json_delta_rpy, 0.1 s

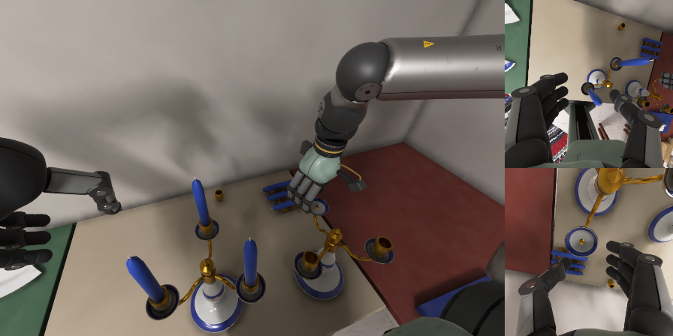R 424 -287 217, 7 2 -100, -34 94 0, 54, tips 0 -37 145, 23 35 147, 0 35 147, -23 35 147. L 350 120 402, 32 -13 -94, 9 -98 17, 64, tips 0 42 145, 23 -40 147, 0 -40 147, -23 -40 147. Base. Camera 131 -29 620, 71 -25 -66, -34 -94 0

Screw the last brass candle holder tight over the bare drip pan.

{"right": {"position": {"x": 15.0, "y": 12.2, "z": -6.3}, "rotation": {"roll": -1.1, "pitch": -3.0, "yaw": 4.2}, "grip": 0.36, "thumb": {"thumb_x": 0.0, "thumb_y": 1.0, "thumb_z": 0.0}, "index": {"index_x": 0.0, "index_y": -1.0, "index_z": 0.0}, "ring": {"ring_x": 0.0, "ring_y": -1.0, "ring_z": 0.0}}, "left": {"position": {"x": 0.5, "y": 0.2, "z": -0.2}}}
